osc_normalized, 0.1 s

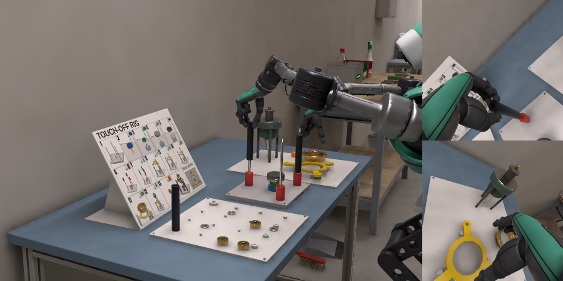R 487 -263 137, 0 0 -100, 83 -56 0, 96, tips 15 -12 123, 21 106 124, 4 106 125, -13 107 122, -28 104 102. L 616 6 224, 0 0 -100, -99 16 0, 13, tips 14 -32 124, 24 -61 125, 6 -60 125, -11 -43 56, -22 -42 50. Base. Camera -87 1592 587, 46 -86 -24, -88 -47 1

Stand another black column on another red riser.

[0.000, 0.000, 0.000, 0.000, 0.000, 0.000, -1.00, 0.000, 0.000, 0.000, 0.000, 0.000, 0.000, 0.000, 0.000, 0.000, 0.000, 0.000, 0.000, 0.000, 0.000, 0.000, 0.000, -0.001, -0.073, 0.000, 0.000, 0.000, 1.00, 0.000, 0.000, 0.000, 0.000, 0.000, 0.000, 0.002, -0.005, 0.006, 0.000, 0.000, 0.000, 0.000, 0.000, 0.000, 0.000, 0.000, 0.000]
